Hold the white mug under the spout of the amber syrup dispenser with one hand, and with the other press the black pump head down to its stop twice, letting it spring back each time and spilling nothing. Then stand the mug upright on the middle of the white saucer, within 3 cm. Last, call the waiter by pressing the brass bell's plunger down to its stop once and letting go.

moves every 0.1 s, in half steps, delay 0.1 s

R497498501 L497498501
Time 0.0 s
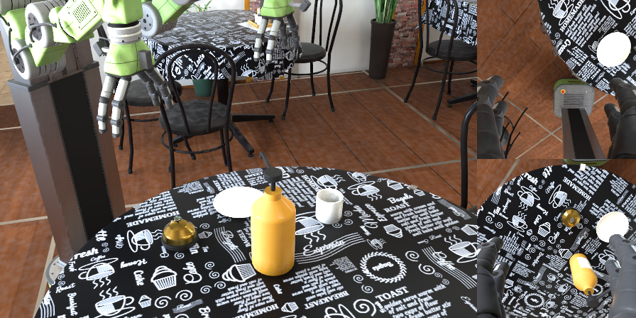C529 R448592464500600500556500583126t518426647i518574647m482574647r482426647e396557514 L525591562500600500444500417126t518574647i518426647m482426647r482574647e463554601

Rt500508503i500496502m500496502r500504502
Rt500537510i500481507m500481507r500519507
Rt500569507i500458510m500458510r500542510 L498500504
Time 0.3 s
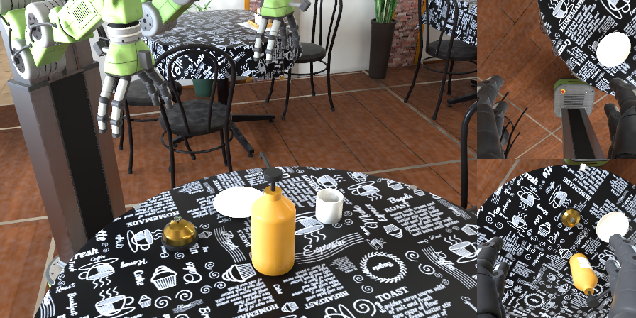C529 R448592463500600500556500583126t518428647i518573647m482573647r482427647e396557514 L524591561500600500444500417126t518574647i518426647m482426647r482574647e463554601

R498498504t500589489i500447507m500447507r500553507
Rt500576476i500452502m500452502r500548502
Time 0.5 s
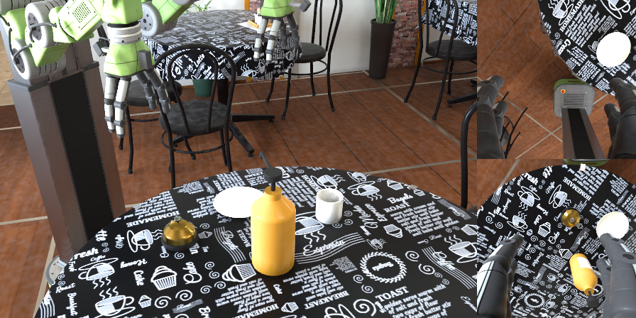C529 R448592463500600500556500583077t518463657i518556653m482556653r482444653e396557514 L525591562500600500444500417126t518574647i518426647m482426647r482574647e463554601

Rt500543479i500471499m500471499r500529499
Rt500520487i500490499m500492499r500508499
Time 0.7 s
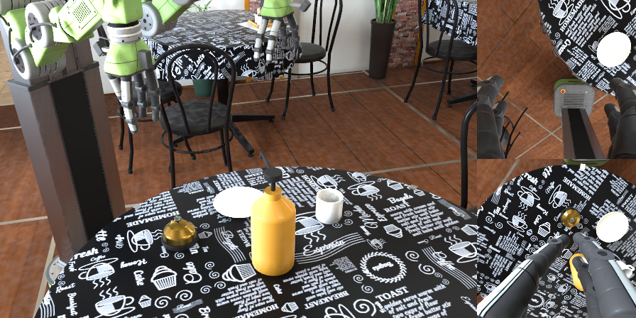C529 R448592464500600500556500583000t518518646i518527657m482523657r482477657e396557514 L525591562500600500444500417126t518574647i518426647m482426647r482574647e463554601

Rt499517487i500486498m500499499r500501499
Rt495506494i500471488m500493492r500507492
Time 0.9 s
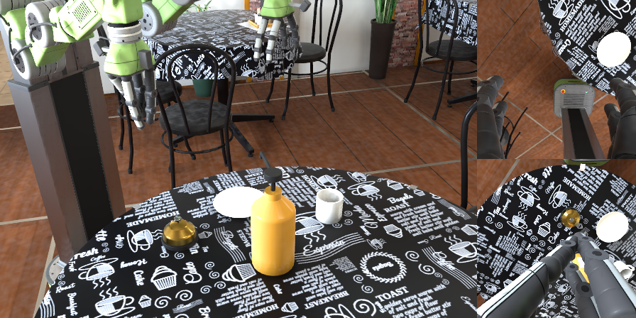C529 R448592464500600500556500583000t518521645i518531658m482512656r482488656e396557514 L525591562500600500444500417126t518574647i518426647m482426647r482574647e463554601

Rt488490500i500476473m500493474r500507474
Rt485481501i500481458m500496459r500504459
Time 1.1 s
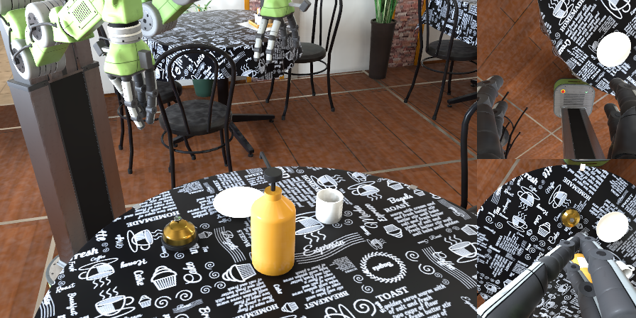C529 R448592464500600500556500583000t517522644i518529657m482510654r482490654e396557514 L525591562500600500444500417126t518574647i518426647m482426647r482574647e463554601

Rt488481502i500487460m500505462r500495462
Rt496490500i500497475
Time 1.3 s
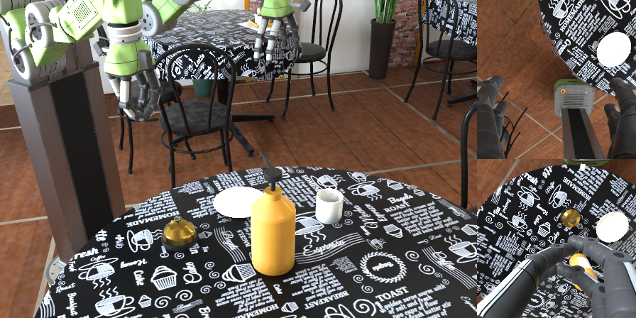C529 R448592464500600500556500583000t506513644i518515638m482506633r482494633e396557514 L525591562500600500444500417126t518574647i518426647m482426647r482574647e463554601

Rt497493500i500503490m500503493r500497493
Ri500502495m500502497r500498497
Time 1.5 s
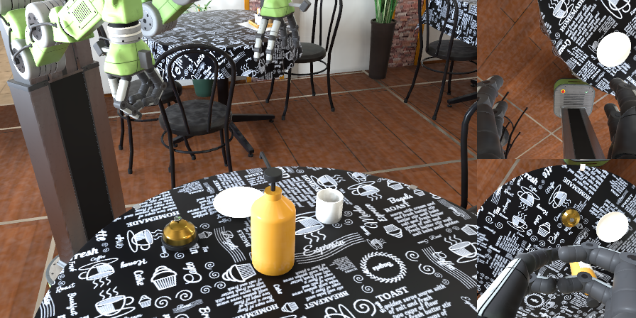C529 R448592464500600500556500583000t502502646i518511614m482509612r482491612e396557514 L525591562500600500444500417126t518574647i518426647m482426647r482574647e463554601

Rt498498501m500501498
R497502501i500500498 L497502501
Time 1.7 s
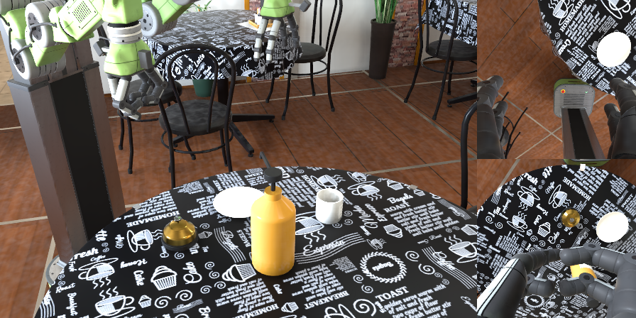C529 R448592464500600500556500583000t501499645i518512611m482510611r482490611e396557514 L525591562500600500444500417126t518574647i518426647m482426647r482574647e463554601

R497512501e503514497 L497510501e503514497
R497524501e503528497 L497524501e503526497
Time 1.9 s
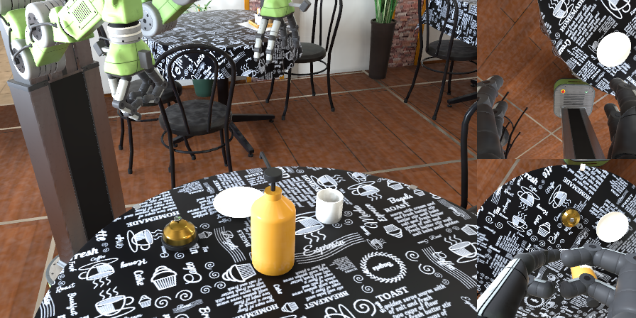C529 R448592464500600500556500583000t500499646i518512609m482511609r482489609e396557514 L525591562500600500444500417126t518574647i518426647m482426647r482574647e463554601

R498536504t500501501i500499499e503540497 L498536504e503538499
R499546502t500501500e503548499 L499546502e503548499
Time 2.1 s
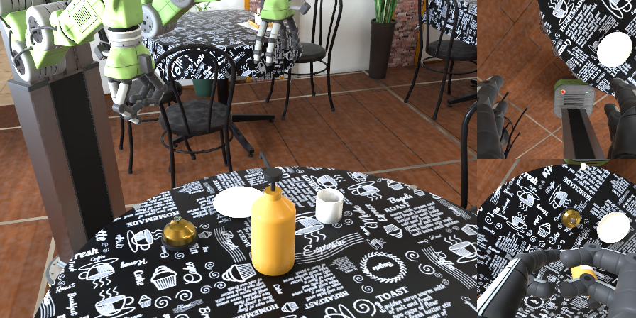C529 R448595463500600500556500583000t500499646i518512609m482511608r482489609e396559514 L524594562500600500444500417126t518574647i518426647m482426647r482574647e463557601

R499556502t500501500e503556499 L499556502e503556499
R497554501e503556499 L497554501e503556499
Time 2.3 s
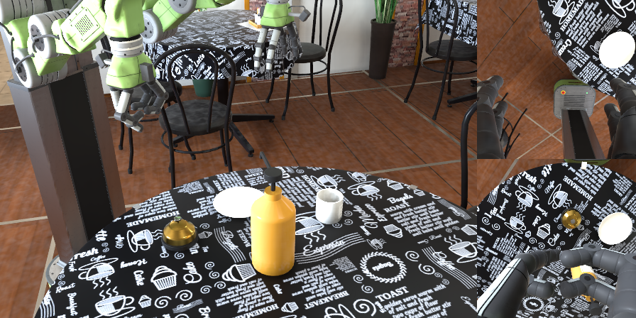C529 R448599464500600500556500583000t500500647i518512608m482511608r482489609e396564514 L525599562500600500444500417126t518574647i518426647m482426647r482574647e463561601

R498548504e503550499 L497546503e503550499
R498542504e503544497 L497542503e503544499
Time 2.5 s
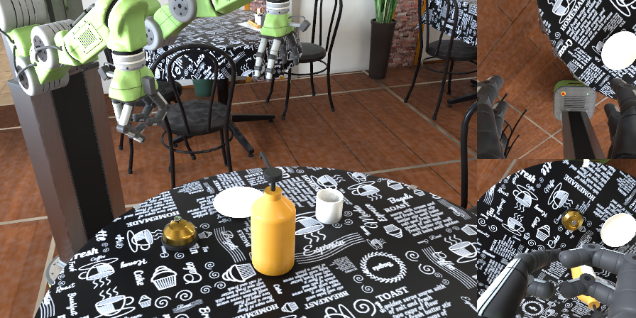C529 R448606463500600500556500583000t500500646i518512608m482511608r482489609e396570514 L525605562500600500444500417126t518574647i518426647m482426647r482574647e463567601

R497538503e503542497 L497540503e503542497
R497538501e503542497 L497540501e503542497
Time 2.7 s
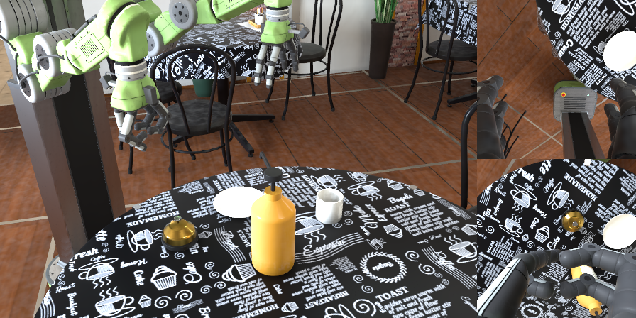C529 R448610464500600500556500583000t500500647i518512608m482511608r482489609e396575514 L524609562500600500444500417126t518574647i518426647m482426647r482574647e463572601

R499540502e503544497 L499542502e503542497
R499542502e503544497 L499542502e503544497
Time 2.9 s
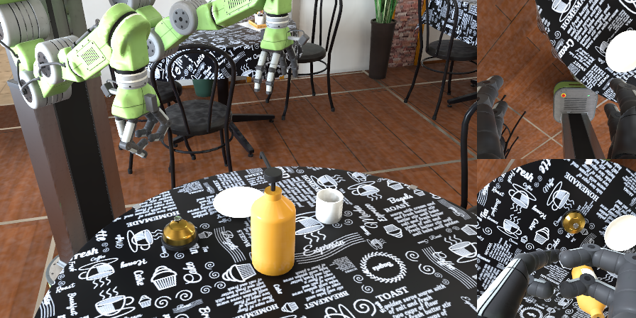C529 R448614464500600500556500583000t500500647i518512608m482511608r482489609e396579514 L524613562500600500444500417126t518574647i518426647m482426647r482574647e463576601

R499542502e503544497 L499542502e503544499
R497538501e503542497 L497538501e503542499
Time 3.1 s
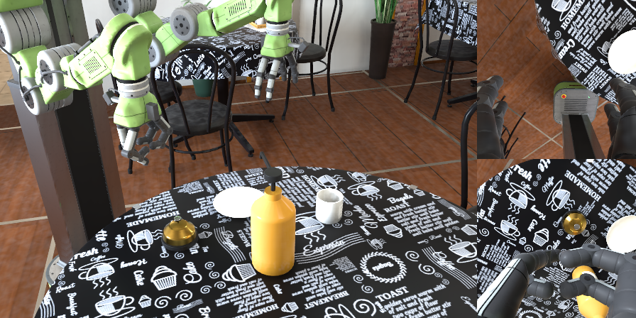C529 R448619464500600500556500583000t500500647i518512608m482511608r482489609e396584514 L525618562500600500444500417126t518574647i518426647m482426647r482574647e463580601

R497538501e503542499 L497538501e503542499
R497538501e503540499 L497538503e503540499
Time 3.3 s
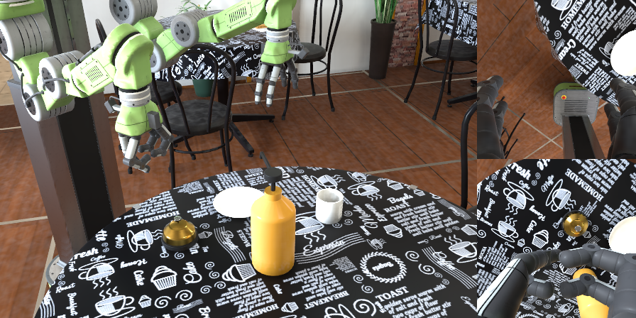C529 R448623464500600500556500583000t500500647i518512608m482511608r482489609e396588514 L525622562500600500444500417126t518574647i518426647m482426647r482574647e463585601

R497538501e503540499 L498538504e503540499
R498536504e503538499 L499536502e503538497
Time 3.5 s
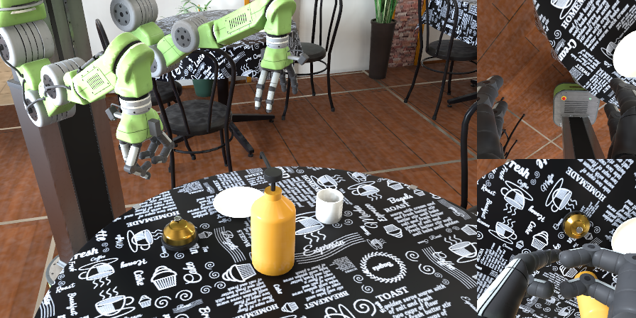C529 R448628463500600500556500583000t500500647i518512608m482511608r482489609e396594514 L524627562500600500444500417126t518574647i518426647m482426647r482574647e463591601

R498532504e503534497 L499532502e505534498
R499520502e505524498 L497520501e503524497
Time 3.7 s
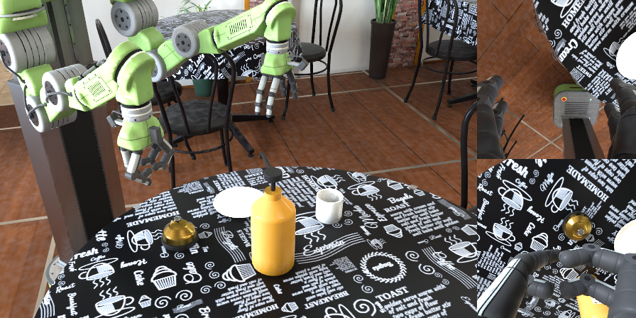C529 R448631464500600500556500583000t500500647i518512608m482511608r482489609e396596514 L525630562500600500444500417126t518574647i518426647m482426647r482574647e463593601

hold
Re503504497 Le503504497
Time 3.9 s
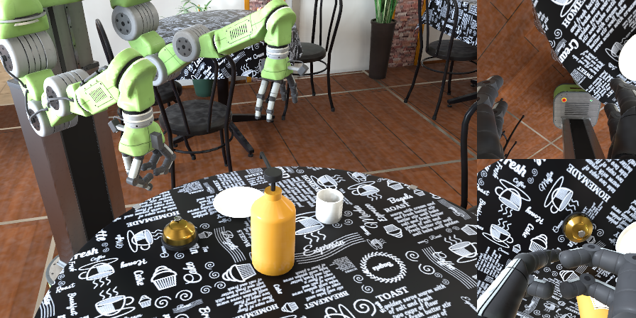C529 R448634464500600500556500583000t500500647i518512608m482511608r482489609e396599514 L525633562500600500444500417126t518574647i518426647m482426647r482574647e463596601

hold
hold
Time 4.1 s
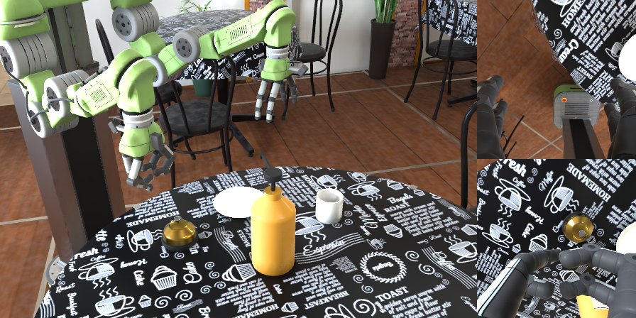C529 R448634464500600500556500583000t500500647i518512608m482511608r482489609e397599514 L524633562500600500444500417126t518574647i518426647m482426647r482574647e463596601

hold
L501500498495500491500t500496500i500504500m500504500r500496500
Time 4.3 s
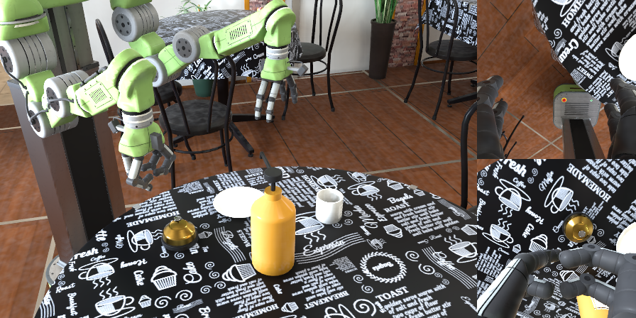C529 R448634464500600500556500583000t500500647i518512608m482511608r482489609e397599514 L524633562500600500444500417126t518574647i518426647m482426647r482574647e463596601

L502502494488500482500t500490500i500510500m500510500r500490500
L502506490482500475500t500488500i500512500m500512500r500488500
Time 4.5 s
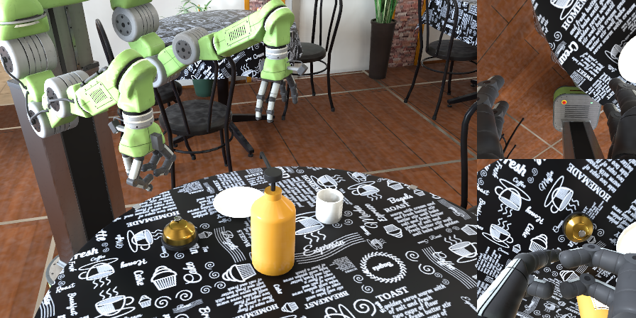C529 R448634463500600500556500583000t500500647i518512608m482511608r482489609e397599514 L525633561504600498444500417126t518571647i518429647m482429647r482571647e463597601

L504506486480500470500t500490500i500511500m500511500r500489500
L506506485479500467500t500493500i500511500m500511500r500489500e467566516
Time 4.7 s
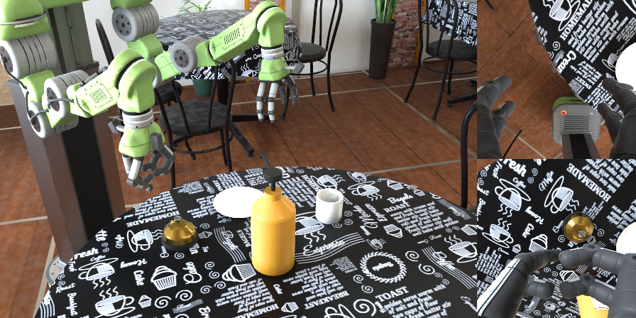C529 R448634464500600500556500583000t500500647i518512608m482511608r482489609e397599514 L526634560513599491444500417109t518563647i518437647m482437647r482563647e460604603

L507508483479498467500t500495500i500504500m500504500r500496500
L507506483480498465500t500495500i500504500m500504500r500496500
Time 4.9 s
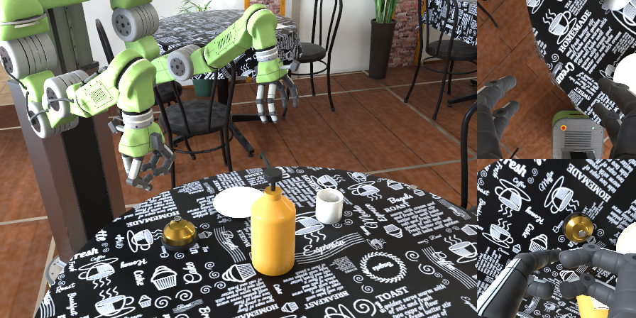C529 R448634464500600500556500583000t500500647i518512608m482511608r482489609e397599514 L527635557527595482445500417097t518557647i518444647m482444647r482556647e455614605

L508506482480498465500t500500501i500503500m500503500r500497500
L508508482480500465500t500495501i500518500m500518500r500482500
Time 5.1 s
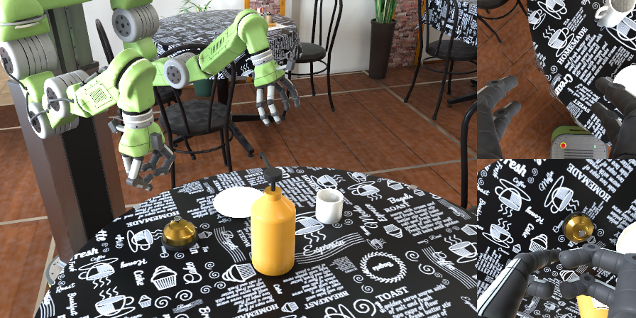C529 R448634463500600500556500583000t500500647i518512608m482511608r482489609e397599514 L528635556536591478445501416095t518555647i518444647m482444647r482556647e453618606

L508508482481498464500t500499500i500502500m500502500r500498500
L508510482481498464500t500496499i500505500m500505500r500495500
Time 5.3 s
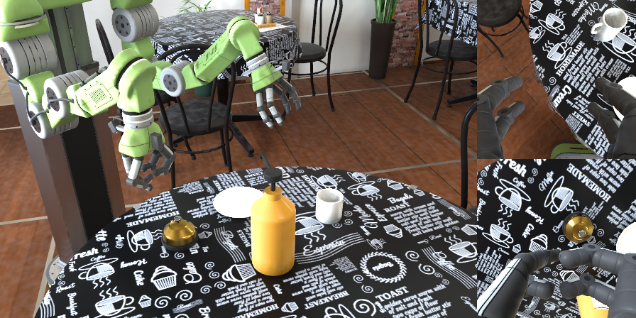C529 R448634463500600500556500583000t500500647i518512608m482511608r482489609e397599514 L529636553546584471445502416084t518554648i518453647m482453647r482547647e450625608

L509510480481498464500t500500499i500493500m500493500r500507500
L509510478481498464500
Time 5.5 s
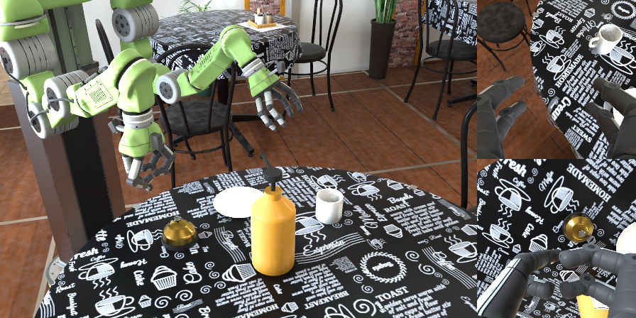C529 R448634464500600500556500583000t500500647i518512608m482511608r482489609e397599514 L531636551557575467447503416084t518553647i518452647m482452647r482548647e445632609

L509510478481498464500
L512510477481496464500
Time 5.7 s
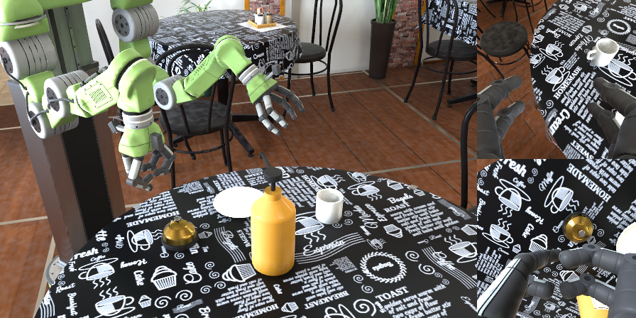C529 R448634464500600500556500583000t500500647i518512608m482511608r482489609e397599514 L532637548566565462448504415088t518553647i518448647m482448647r482552647e442638611

L514510473481496464500
L514512471481498464500
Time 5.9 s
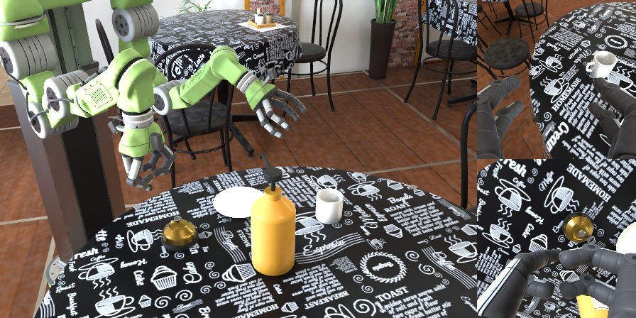C529 R448634464500600500556500583000t500500647i518512608m482511608r482489609e397599514 L533638546574554459449504414089t518553647i518448647m482448647r482552647e438644613

L514514471481498462500
L515516469481498462500
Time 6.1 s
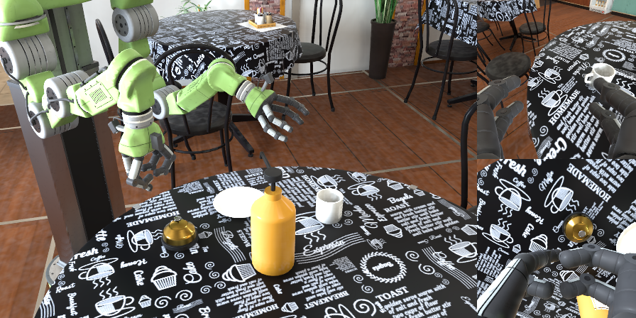C529 R448634464500600500556500583000t500500647i518512608m482511608r482489609e397599514 L535639542580541457451505413089t518553647i518447647m482447647r482552647e435648615

L517516466481498464500
L517518464481498464500
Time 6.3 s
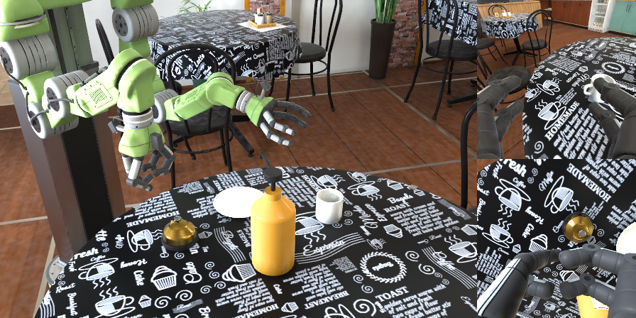C529 R448634464500600500556500583000t500500647i518512608m482511608r482489609e397599514 L537640538586524455452505412089t518553647i518447647m482447647r482552647e432654616

L518520462481498464500
L518520462481504464500
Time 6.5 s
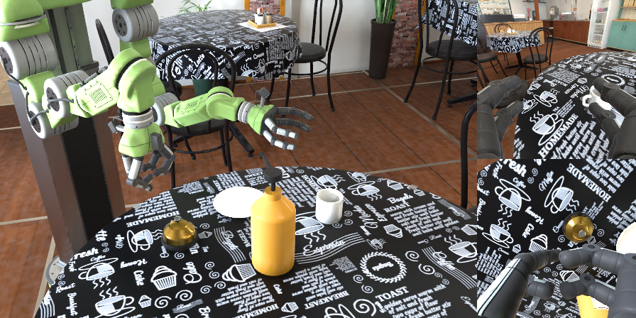C529 R448634464500600500556500583000t500500647i518512608m482511608r482489609e397599514 L539641535588514454453504412089t518553647i518447647m482447647r482553647e432655616

L518518462482510466500
L518520462485520470500
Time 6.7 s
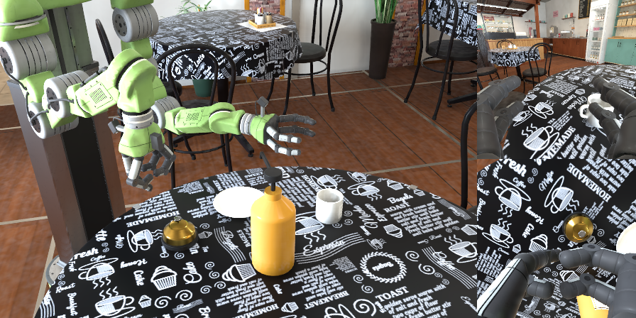C529 R448634463500600500556500583000t500500647i518512608m482511608r482489609e397599514 L541643531588500452452504412089t518553647i518447647m482447647r482553647e432658615

L517522464489528476500
L517522466494536484500
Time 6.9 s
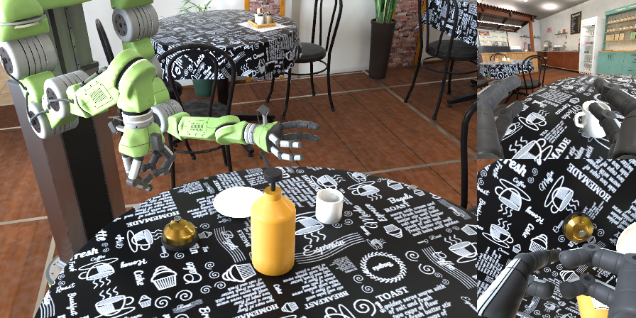C529 R448634463500600500556500583000t500500647i518512608m482511608r482489609e397599514 L542644526583488446446505416089t518553647i518447647m482447647r482553647e434661614

L517516470499538491500
L516512477505538498500
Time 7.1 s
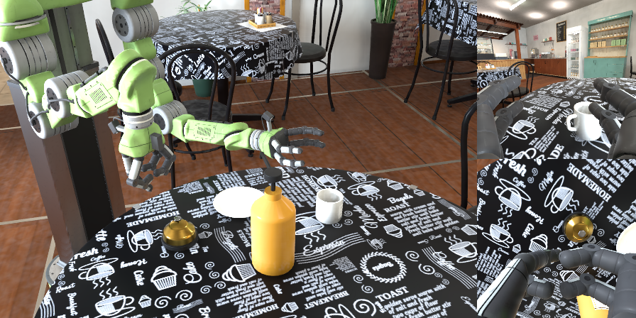C529 R448634463500600500556500583000t500500647i518512608m482511608r482489609e397599514 L544647522575484436436506423090t518553647i518447647m482447647r482553647e437661613

L514510478513536505500e545430491
L512510477519534510500
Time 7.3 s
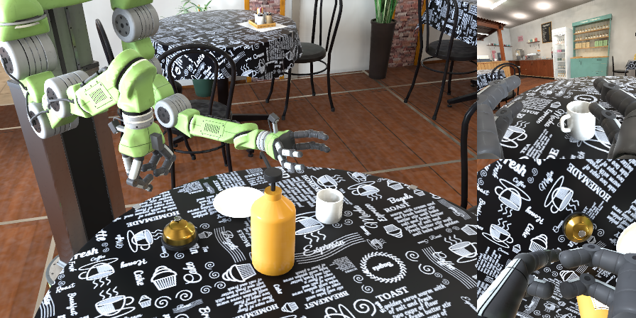C529 R448634464500600500556500583000t500500647i518512608m482511608r482489609e397599514 L545648519566485427427508432090t518553647i518447647m482447647r482553647e441655612

L512510477523530516500
L511510479526526520500
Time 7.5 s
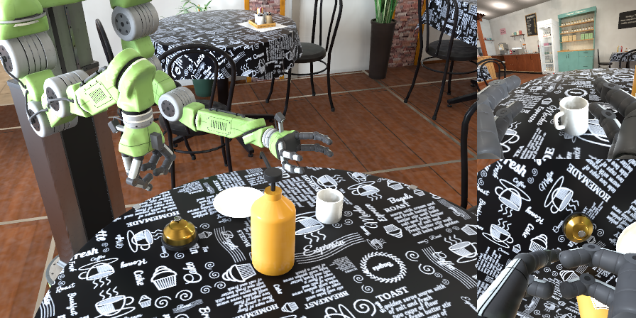C529 R448634464500600500556500583000t500500647i518512608m482511608r482489609e397599514 L546649516558493419419509442090t518553647i518447647m482447647r482553647e445649611

L510506481530522521500
L509506480531518520500
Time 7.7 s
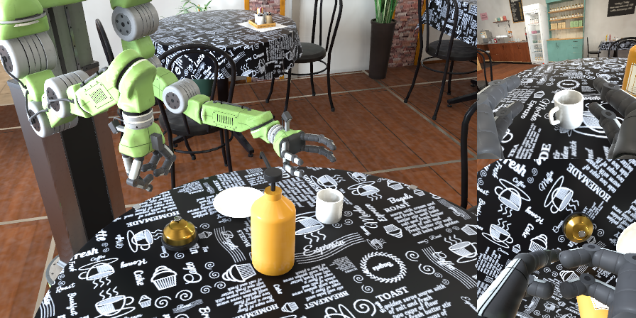C529 R448634464500600500556500583000t500500647i518512608m482511608r482489609e397599514 L547651514550505414414509450090t518553647i518447647m482447647r482553647e449641610

L507504479531516520500
L506504481532516522500e546442474
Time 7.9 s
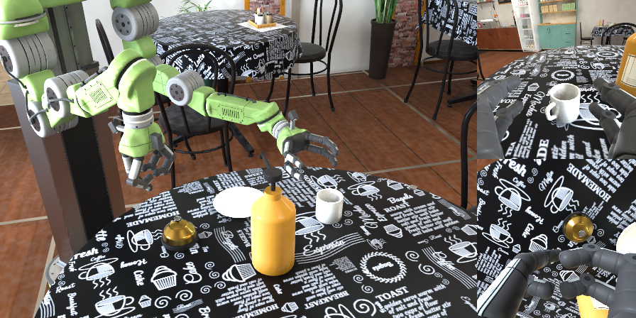C529 R448634464500600500556500583000t500500647i518512608m482511608r482489609e397599514 L547652511544517412410508456090t518553647i518447647m482447647r482553647e453633608

L506502481534516523500e549452471
L507506483533514520500e550456469
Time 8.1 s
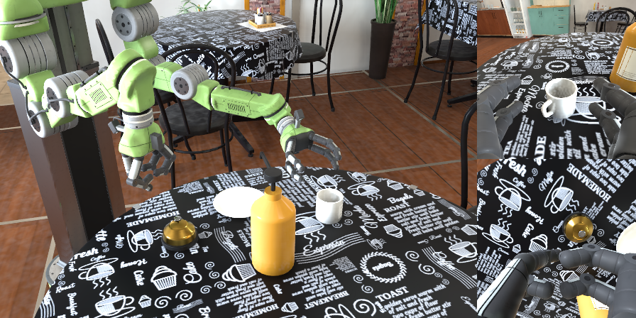C529 R448634464500600500556500583000t500500647i518512608m482511608r482489609e397599514 L548653509537530412407506462090t518553647i518447647m482447647r482553647e458627606

Re503498497 L505502483529512519500e549454466
Re503496497 L503500488524510515500e543460470
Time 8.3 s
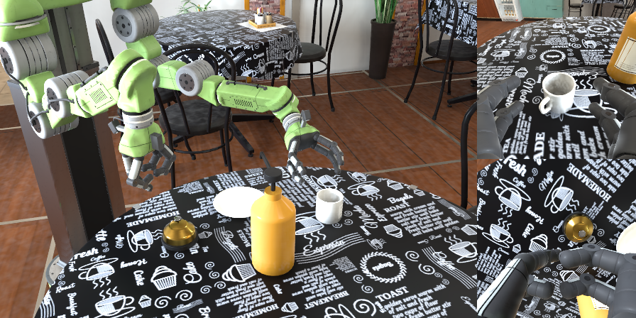C529 R448634463500600500556500583000t500500647i518512608m482511608r482489609e397599514 L548655507531542415405503468090t518553647i518447647m482447647r482553647e462623603

L501496492517508511500
L499498497510506507500
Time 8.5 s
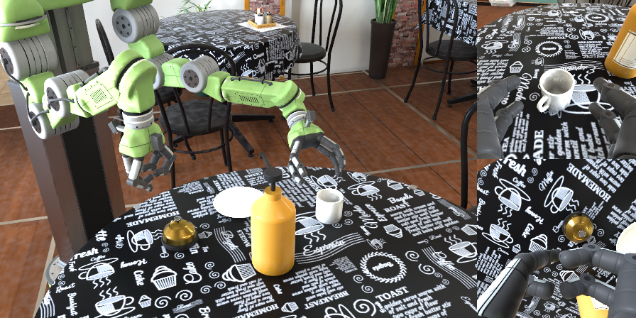C529 R448634463500600500556500583000t500500647i518512608m482511608r482489609e397599514 L549655506526550417404501471090t518553647i518447647m482447647r482553647e466619600

hold
L499498502
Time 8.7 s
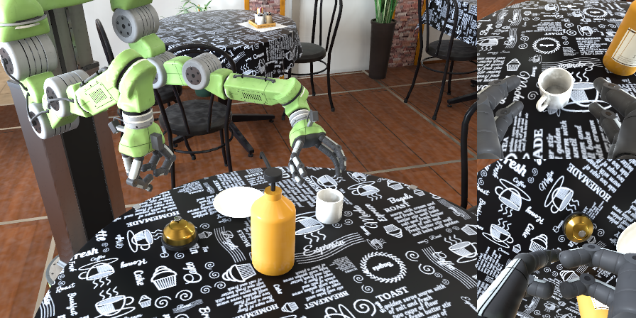C529 R448634463500600500556500583000t500500647i518512608m482511608r482489609e396599514 L549655506523553418404500473090t518553647i518447647m482447647r482553647e469616598

hold
hold
